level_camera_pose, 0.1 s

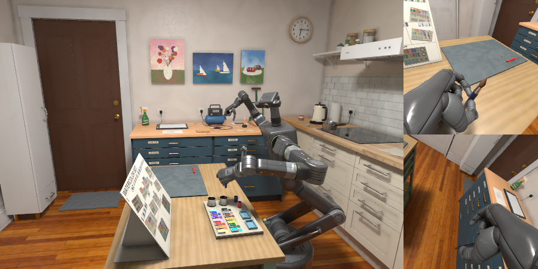R 237 348 2020, 0 100 0, -96 0 26, 32, tips 15 14 124, 15 79 125, 7 44 74, -10 41 66, -22 39 59. L 130 528 1182, 9 74 66, 99 -3 -10, 1, tips 17 -35 106, 20 -57 108, 6 -45 63, -10 -43 56, -22 -42 51. Base. Camera 632, 0 23 97, 100 0 0
R559587755500600500404500526032t500500500i500500500m500500500r500500500l500500500 L532632545509574566599497490001t500500500i500500500m500500500r500500500l500500500 B500500500

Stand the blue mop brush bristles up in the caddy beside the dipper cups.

Rm500500499 L540632534511562578599499487000t501493497i500507496l501501501
